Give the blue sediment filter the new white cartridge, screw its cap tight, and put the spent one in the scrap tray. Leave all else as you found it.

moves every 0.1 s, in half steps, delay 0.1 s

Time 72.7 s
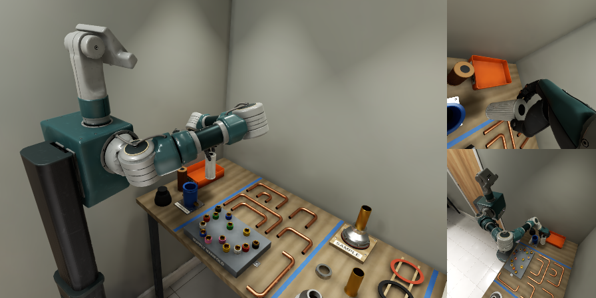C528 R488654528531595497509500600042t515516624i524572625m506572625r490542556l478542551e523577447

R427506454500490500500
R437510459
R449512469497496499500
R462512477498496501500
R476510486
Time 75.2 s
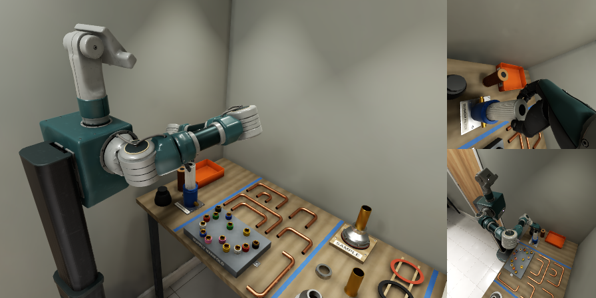C528 R469663518531595500502500600042t514516624i524572625m506572625r490542556l478542551e520583454

R499518498
hold
hold
hold
R499518498t506546483i497477493m500477491r500501499l500500499
R498528496t506547482i497476492m500476490
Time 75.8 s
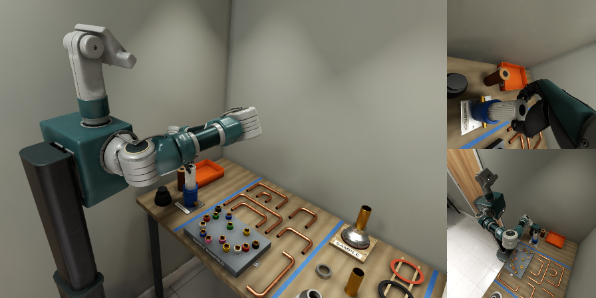C528 R469664518532595500501500600042t514516624i524572625m506572625r490542556l478542551e519584455

R500544496
R499556494t507548481i496476492
R499564494t508548482
R499566494
R501564493
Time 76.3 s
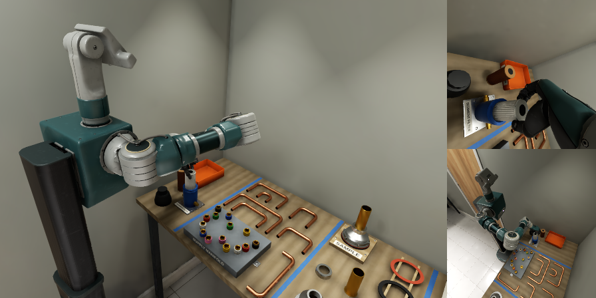C528 R469674518532595500501500600041t513516624i524571625m507572625r490543555l478542551e519592456

R499558494
R500550496t509548481m498476491
R500542496
R500532496
R502530495t506549481i498477493
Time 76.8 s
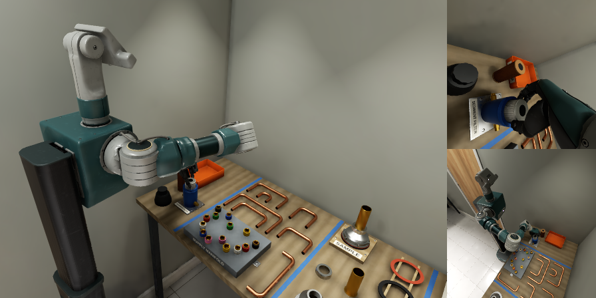C528 R469683518532595501501499600041t513515624i523571625m505571625r490543555l478542551e518598457

R502530495
hold
hold
R502524495
R502518495
R502510495
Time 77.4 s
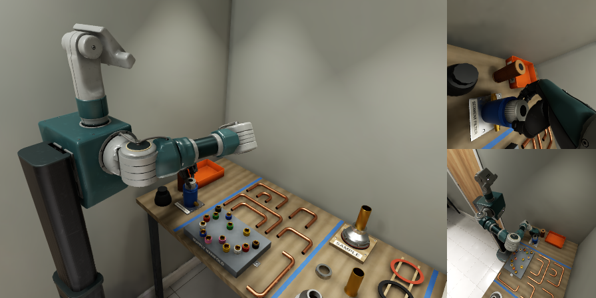C528 R469683518532595501501499600041t512515624i523571625m505571625r490543555l478542551e518598457

R502502495
R502496495
R500494496
R500494496
hold
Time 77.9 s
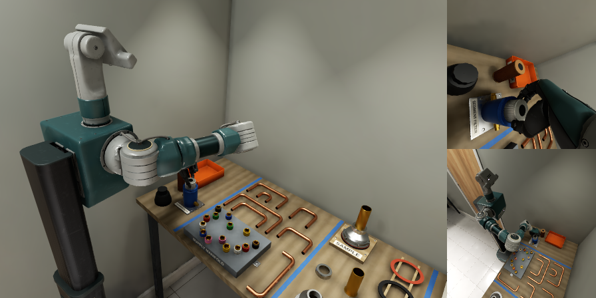C528 R469683518531595500501500600041t514515624i524572625m505572625r490543555l478542551e519597457

hold
Rt505547482m500476490
Rt503537489i498481495m500481493
Rt501513498i499494499m500493498
R498498496t500499500i500501500m500501500
Rt500499500i500501500m500501500
R498498496500502500500t500498500i500501500m500501500
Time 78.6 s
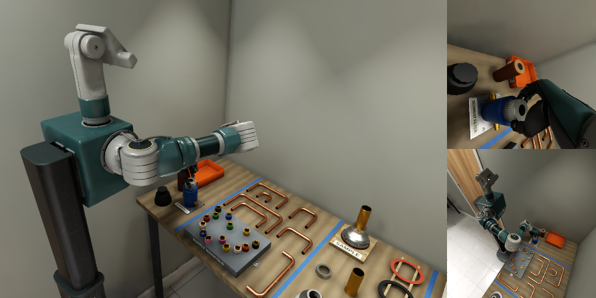C528 R470682517531595500501500600046t514514624i524574625m505574626r490543555l478542551e519597457

R497492499t500498500i500501500m500501500
R497484499t500495500i499505500m500504500r500499502l500499501
R497468499t500493500i499511500m501511499
R496458500t500493500i500514500m501513499r500499505l500499504
R487452501i500508500m501508500r500499504l502498505
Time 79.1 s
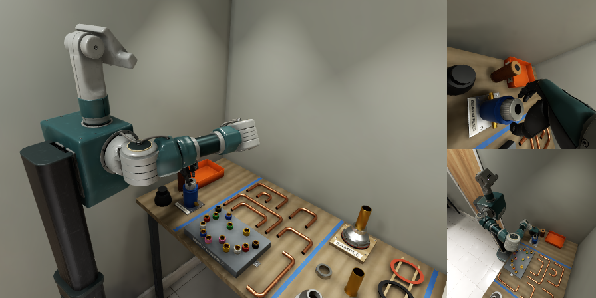C528 R470677517531595500502500600063t514507624i523585626m506585625r490542558l477541552e519593456

R473454501500498504500t501499500i500502500r500499506l501499506
R455464504500498509500i500499500r500499505
R437478505498498513500r500499505l500500503e479492525
R419494506500498516500r500500502e470504537
R410504506501498518500r500500501e470522537
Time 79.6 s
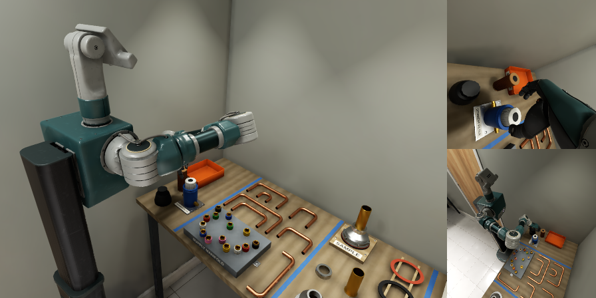C528 R457669518523597500500500600067t515506624i524588626m506587626r490540565l478539559e516589460

R413520504500498521500l501500501
R427534504500498521500r500500501
R443550504500498521500
R455562502499498519500
R468564499499500514500
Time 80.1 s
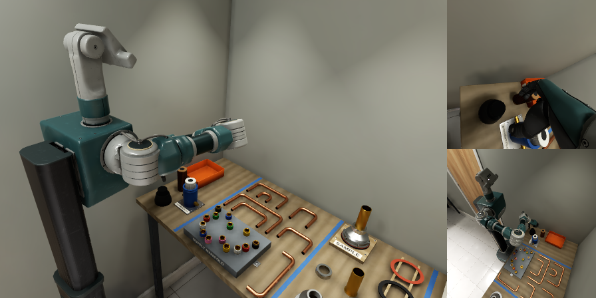C528 R439679519505600500498501600067t515506624i524588626m506587626r490540566l479539560e510602466

R477556499501500511500
R487538501
R493524499
R496510500501500502500
hold
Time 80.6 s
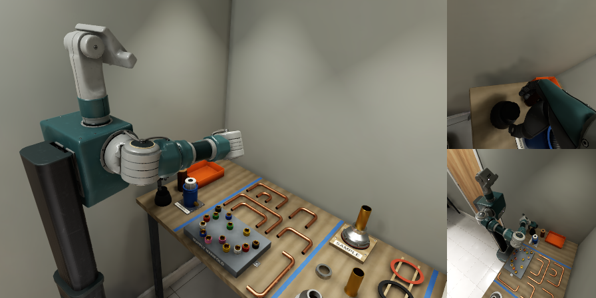C528 R436688520500600500498500600067t515506624i524588626m506587626r490540566l479539560e509610466

hold
hold
R498504501
R500512500
R500522500
R500530500
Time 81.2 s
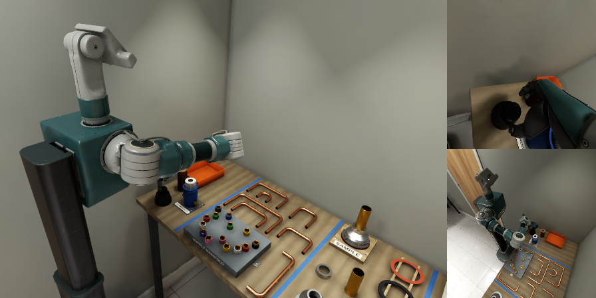C528 R436690520499600500498500600067t515506624i524588626m506587626r490540566l479539560e509611465

R498534501
R497532499
R497524499
R497516499
hold
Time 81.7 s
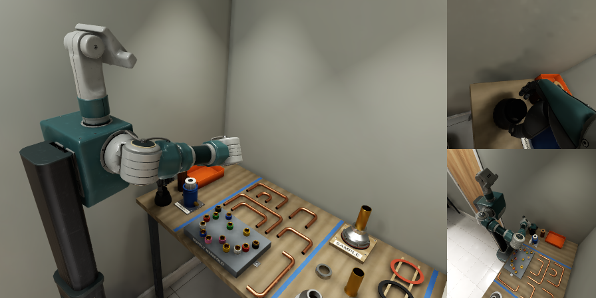C528 R437697520500600500498500600067t515506624i524588626m506587626r490540566l479539560e508616465

hold
R497500499
hold
Rt500504500i500498500m500497500
Rt500506500i500496500m500495500
Ri500496500
Rt500505500i500496500m500495500
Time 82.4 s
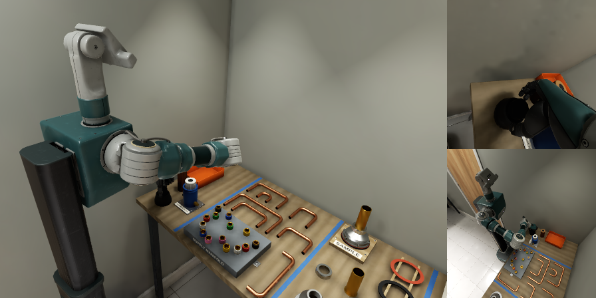C528 R437698520500600500498500600058t515511624i524584626m506583626r490540566l479539560e508616465

Rt500504500i500496500m500495500
Rt500504500i500495500m500494500
Rt500504500i500495500m500494500
Rt500504500i500495500m500494500
Rt500504500i500495500m500494500
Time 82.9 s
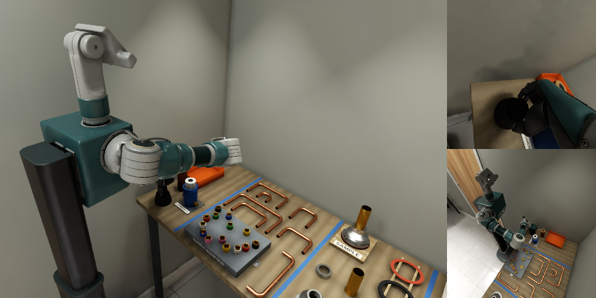C528 R437698520500600500498500600045t516516624i523578626m506575626r490540566l479539560e508616465

Rt499504500i500495500m500494500
Rt499499500i500494500m500499499
Ri500494500
Rt500505499i500498499m500496498
Rt502518497i499494498m500491497r500500498l500500498
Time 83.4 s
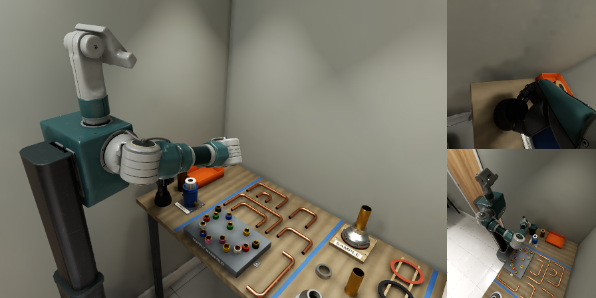C528 R437698520500600500498500600042t515516624i524572626m506573625r490540566l479539560e508616465

Rt503528493i499490497m500487496r500500497
Rt503531492i499487497m500485496l501500497
R497498499t501521496i499491498m500489497r500500497
R497492499t501520496r500500497l501501497
R497482499
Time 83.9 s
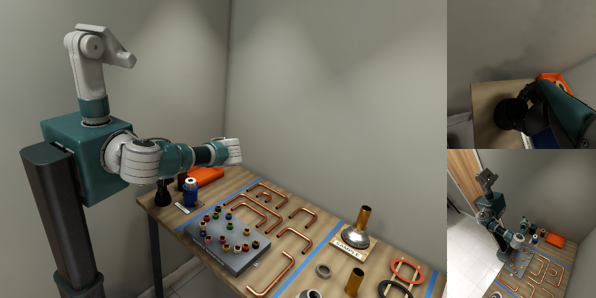C528 R437698520500600500498500600039t515518624i524572625m507572625r490540562l479539556e508616465

R498464501500498500500r500500497l500500498
R497444499l500500498
R497422499500498500500t501522495m499488496r500501497l500500498
R497408499499496498500t502525494i499489498m499487496l500501498
R497398499499494498500t502527493i499488497m499485495r500501498l500501498
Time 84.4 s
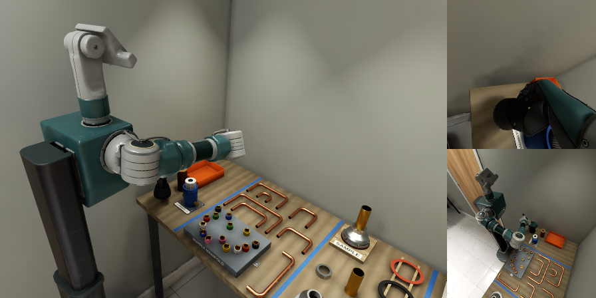C528 R437682520500600500496500600038t515519624i524572625m506572625r490541558l479540553e511605465

R497398499t502529492i498487497r500501498
R509406500500496500500i498487497l500501499
R526422497500496500500r499501499
R547444495498494501500
R564462492
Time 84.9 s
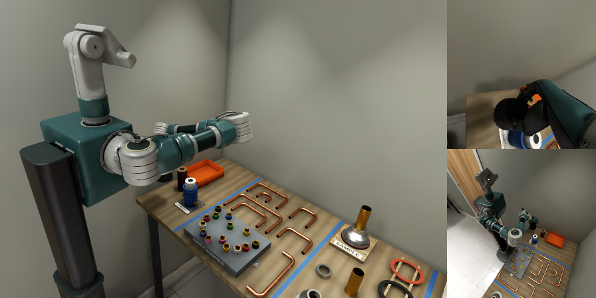C528 R442661519500600500492500600038t516519624i523572625m505572625r490542556l478542551e516589459

R579478493501496502500e547472428
R582490491501496502500
R576498493500496500500
R567504493500496500500
R553510496
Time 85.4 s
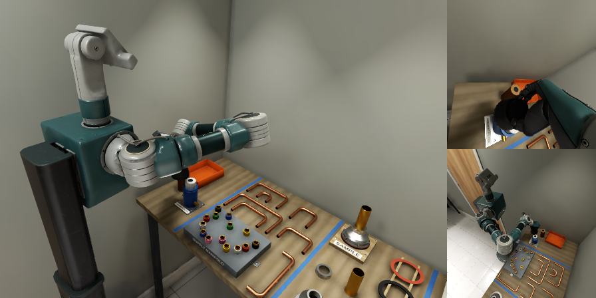C528 R463658517500600500488500599038t516519624i523572625m505572625r490542556l478542551e527584442

R541512496
R528510496
R517506498500498500500
hold
hold
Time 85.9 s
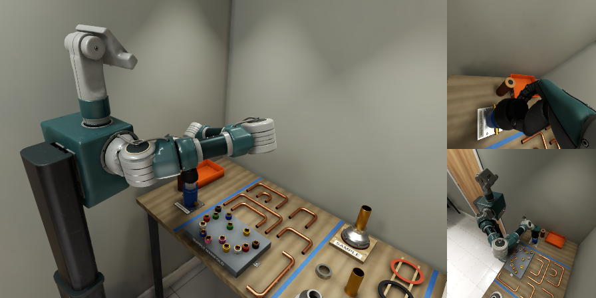C528 R470661517500600500487500599038t516519624i523572625m505572625r490542556l478542551e529585437

hold
hold
R497504499
R497510499
R496522500
R496528500
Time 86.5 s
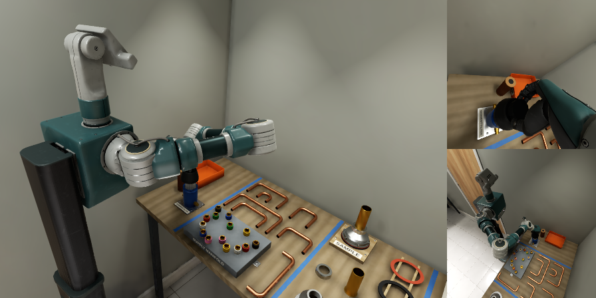C528 R470663517500600500487500599038t516519624i523572625m505572625r490542556l478542551e529587437

R496532500t501528492r500501499
R497530499
R497526499
R496522497e497512506
R495520498
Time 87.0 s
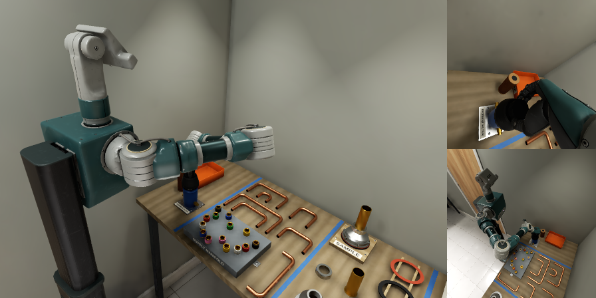C528 R470670517500600500487500599038t515519624i523572625m505572625r490543556l478542551e529592438

R496518500
R497514499
R497508499
hold
hold
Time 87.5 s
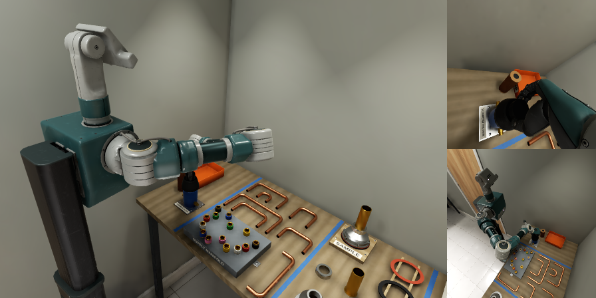C528 R470673517500600500487500599038t514519624i523571625m505572625r490543556l478542551e529594439

R496502497499522498500
R496504497499546498500
R496504497499576498500t503528493m500484494
R496504497499598498500
R496506497498610496500
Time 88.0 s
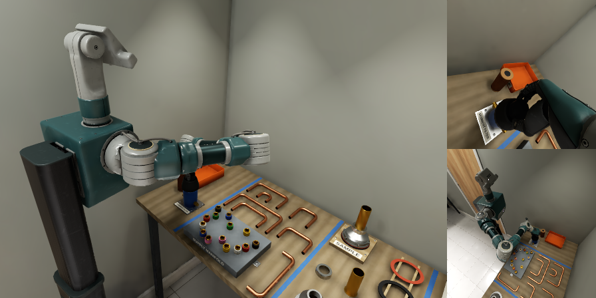C528 R470673517499600501534500594038t514519624i523571625m506572625r490543556l478542551e526601445

R496504497498612496500
R496504497498612496500e440536578
R496504497498612496500e434500584
R496502497498612496500e434476580
R496502497498612496500e435460572
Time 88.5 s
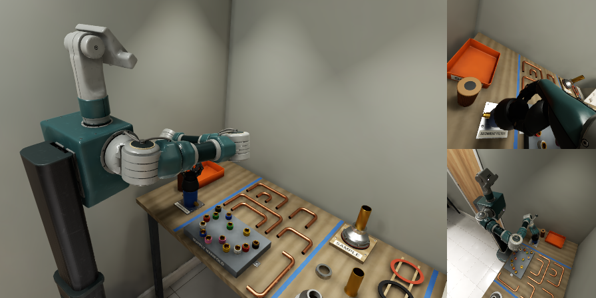C528 R470674517499600500597500524038t514519624i524571625m506572625r490543556l478542551e511605465

R496500497499614498500e435444565
R497500499501614497500t505528493e442444552
R497498499501614497500e451464540
R496498502499614498500
R495498503500612500500e483516511
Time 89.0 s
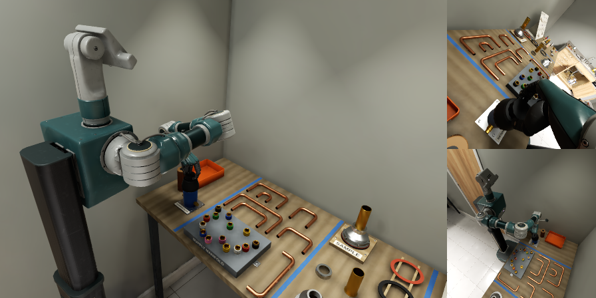C528 R470674516500600500574500432038t515520624i524572625m506572625r490543556l478542551e499596476

R495498503500612500500
R495498503502612499500
R496498505500612500500
R496498505500612500500
R494498506500612500500t502526493m500482494
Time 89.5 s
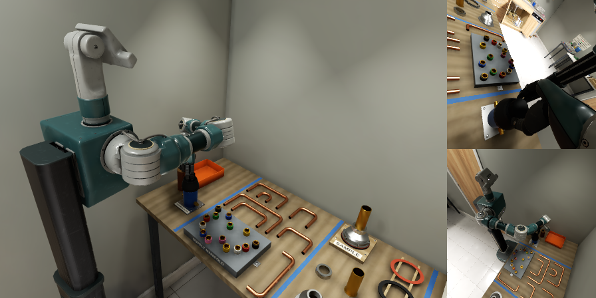C528 R470674516500600500485500401038t517520624i524573626m506573625r490543556l478542551e502602473

R496498505500614500500
R496498505500614500500
R496498505500612500500
R495498503501612502500
R495498503501614502500t499526493i498485497
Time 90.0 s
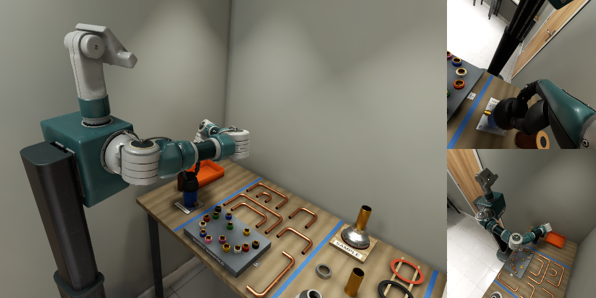C528 R470675516501600500410501457038t518520624i524573626m506572625r490543556l478542551e517605458

R496498502501614502500
R496498502500612500500
R496500502500608500500t498528492m500485494
R496500502501590502500
R498500501501566502500
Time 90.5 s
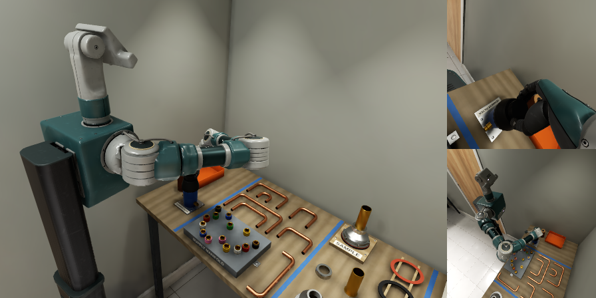C528 R470674516501600500412501547038t515518624i524571626m507571625r490543556l478542551e528600440

R498500501501536502500
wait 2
R496498502500500500500
Rt503529492i498489497
hold
R498500501t502522495i499492498m499488496
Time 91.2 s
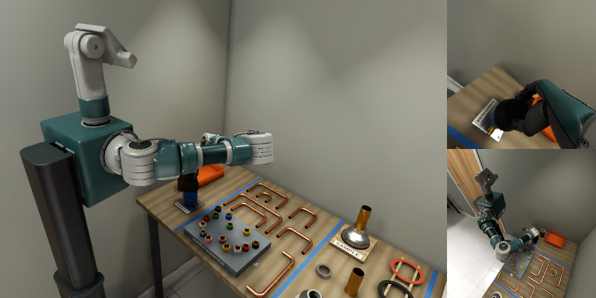C528 R470674516500600500421500561038t514518624i524571626m507571625r490543556l478542551e529597438

Rt500508499i500497499m500496499
Rt500499500i500501500m500501500
R498500501500498500500t500499500m500501500
R498500501500492500500t499499500i500502500m500502500
R496498502500476500500t499498500i500502500m500502500
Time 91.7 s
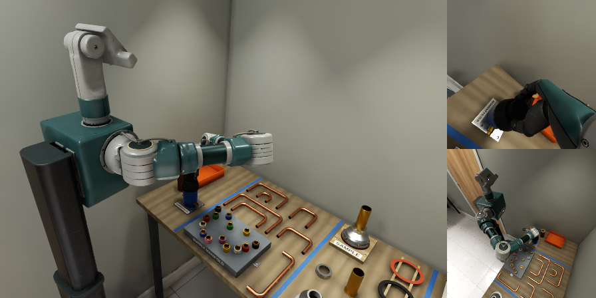C528 R470674517500600500419500559043t515516624i524573626m507573625r490543556l478542551e529597438

R496498500500454500500t499495500i500507500m500506500r500499501l500499501
R496498500500424500500t500493500i499510500m500509500r500499502l500499504
R496498500500402500500t501496500i499508500r500498506l500499503
R494496501501392502500t501499500r500499504l501498506e456522577
R494496501501390502500m499501500r500498504l500500503
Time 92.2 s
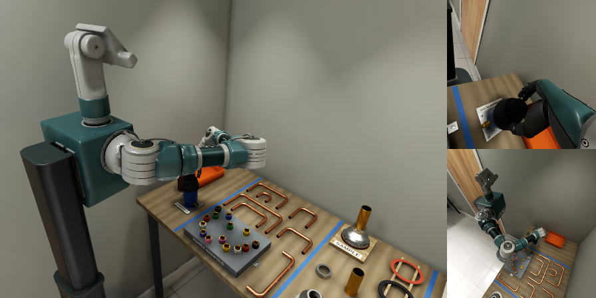C528 R470674517500600500400500496058t515510624i523582626m507582625r490541561l478540555e523605449

R496496500502388499500t500501500r500498503l500500503
R496498497502388499500t500501500r500499503l501500502
R499498498502390499500l501499502
R499498498499390498500l501500501
R499498498501388497500r500501501l500500501
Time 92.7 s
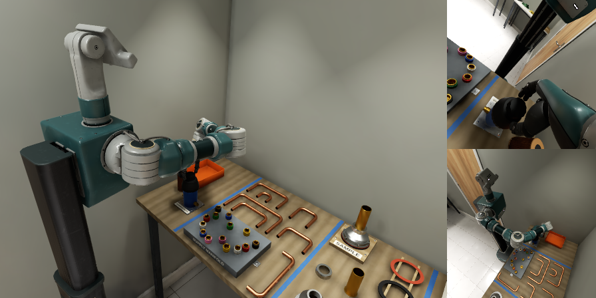C528 R470674517499600500447500415057t515511624i523583626m506582625r490539564l479539559e508605468

R499498498501388497500r500501501
R501500497501390497500r500501501e457474537
R499500498501390497500r500500501
R499500498501388497500r500500501
R499500498499390498500
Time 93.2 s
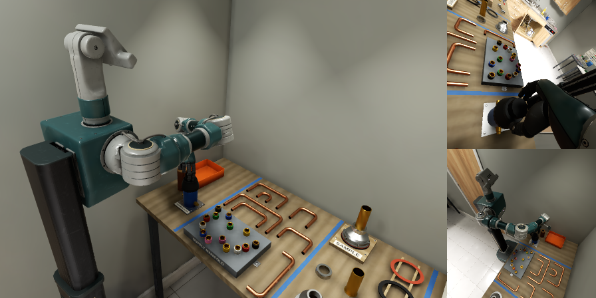C528 R470674517500600500542501409057t515511624i523583626m506582625r490540566l478539560e499598476

R501500497499390498500
R501500497500390500500
R501502497498390501500e514454488
R501502497498392501500
R500500496498392501500
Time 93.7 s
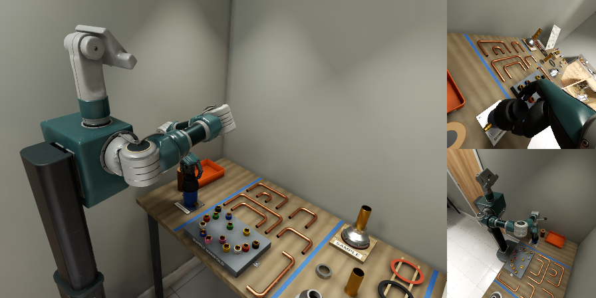C528 R470674517500600500599500485057t515511624i523583626m506582625r490540566l478539560e501588474

R498500496498390501500e552490458
R496502497499390503500e568514442
R497502499499392503500
R499502498501392502500
R497498499502390504500
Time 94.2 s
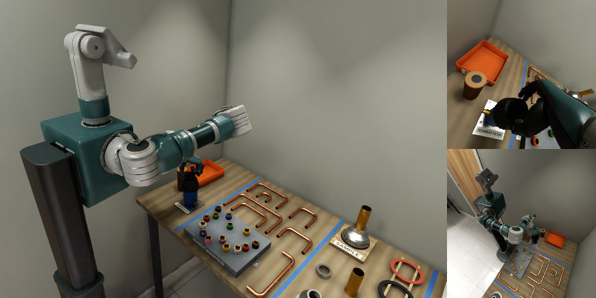C528 R470674517500600500568500573057t515511624i523583626m506582625r490540566l478539560e515584461

R496498500500390504500
R497498499500394504500e547492424
R498498501502412504500e540510435
R499498503504436503500e529518452
R497498504504466503500
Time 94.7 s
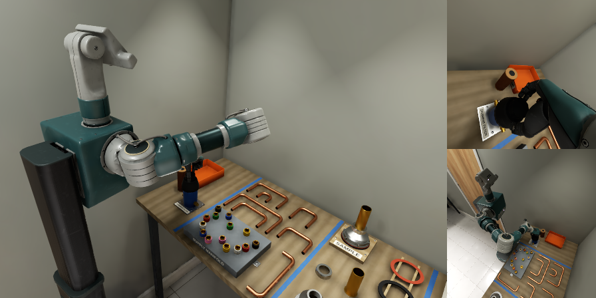C528 R470673516500600500492500600057t515511624i523583626m506582625r490540566l478539560e525582444

R496500502501488502500
hold
hold
hold
hold
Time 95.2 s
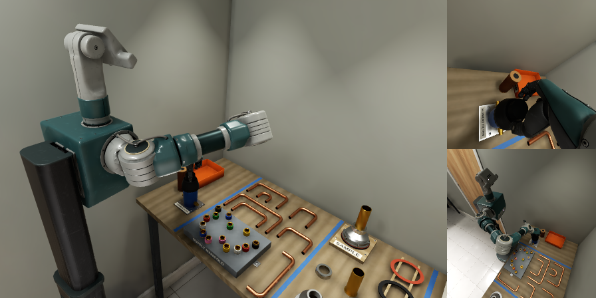C528 R470673517500600500487500599057t515511624i523583626m506582625r490540566l478539560e526583443

R499500498
R499502498
hold
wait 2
Rt500505500i500495500m500495500
hold
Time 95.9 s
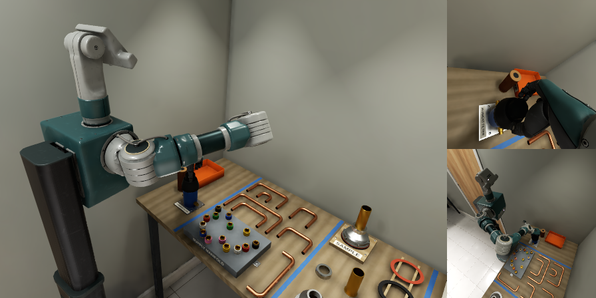C528 R470674517500600500487500599057t515511624i523583626m506582625r490540566l478539560e526583443

Rt500505500i500495500m500495500
R497498499499502498500t500504500i500495500m500495500
Rt500504500i500495500m500495500
R496500500500504500500t500504500i500495500m500495500
R496500497500522500500t500504500i500500499m500495500
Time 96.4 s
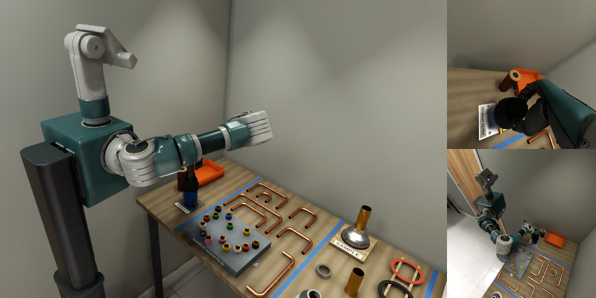C528 R470674517500600500488500599042t515518624i523575626m506574626r490540566l478539560e526583444

R496502497499546498500t500505499i500496499m500497499
R496502497499574498500t502519496i499489498m500491497r500500498l501500498
R495502498499596498500t504531491i498482497m500484494r500500497
R497502499500608496500t505535488i498481495m499482493l501500497
R497500499500610496500t505536488i498480495m499481493r500500497
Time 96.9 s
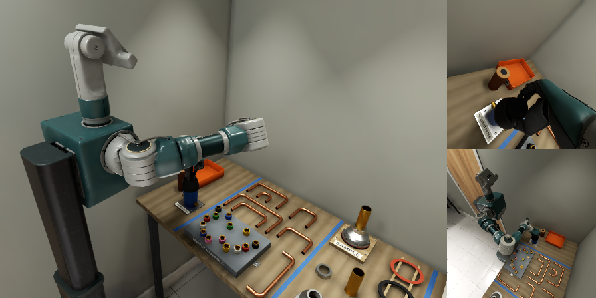C528 R470674517499600500544500590038t514521624i524574625m506573625r490540564l479539558e522593453

R496500500500612496500i498480495r500500497l501500498
R496500502498612496500l500500498
R496498502498612496500t505536487r500500497l500500498e443536559
R498498501501612497500e440502558
R498498501501612497500r500501497l500501498e441466555
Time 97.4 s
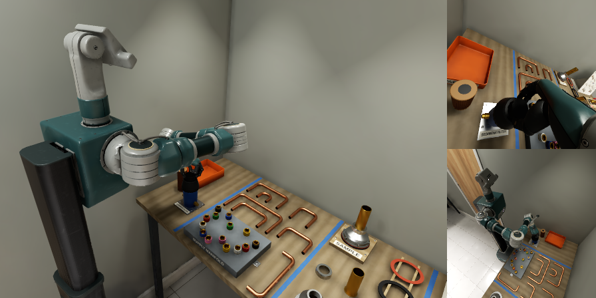C528 R470674516499600500599501513037t514521624i524573625m506572625r490540560l479540555e508601469

R499496503500612496500e443458550
R499496503501612497500e454468537
R499494503501612497500t507536487r500501498l500501498
R499494503502612499500
R500494504500612500500e501526497
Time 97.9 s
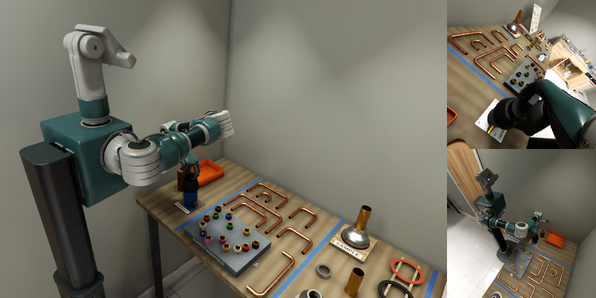C528 R470675516500600500567500425037t514521624i524573626m506572625r490541557l478541552e499598476

R500494504500612500500r499501499l500501499
R499494503500614500500
R499494503500614500500
R499494503500612500500
R499494503500612500500
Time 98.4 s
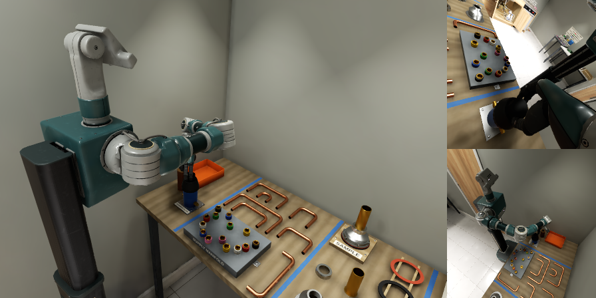C528 R470675516500600500475500403037t515521624i524574626m506572625r490542556l478542551e505604470

R498494501500612500500
R498494501500612500500
R497494499500612500500
R496494500501612502500
R496494500501614502500
